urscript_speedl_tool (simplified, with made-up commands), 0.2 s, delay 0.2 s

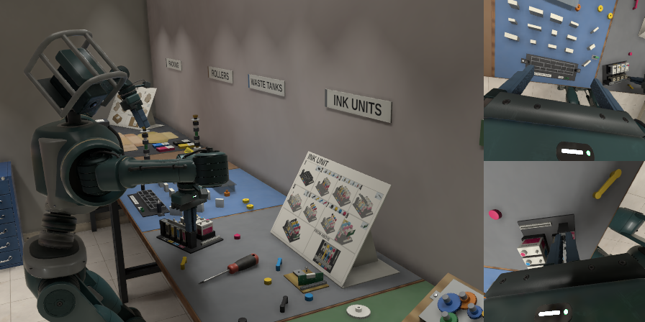R -185 628 1519, -1 100 0, -65 -1 -76, 8. L -395 384 1978, 36 93 -1, 37 -16 -91, 110. Base. Camera 703, -1 27 96, 100 4 0

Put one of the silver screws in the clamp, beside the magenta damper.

right: speedl(in_tool([0.006, 0.004, -0.006, 0.03, -0.01, -0.06]), a=5)
right: rq_move(202)
left: speedl(in_tool([0.000, 0.000, 0.000, 0.00, 0.00, 0.00]), a=5)
left: rq_move(0)
set_base([0.000, 0.000, 0.00])
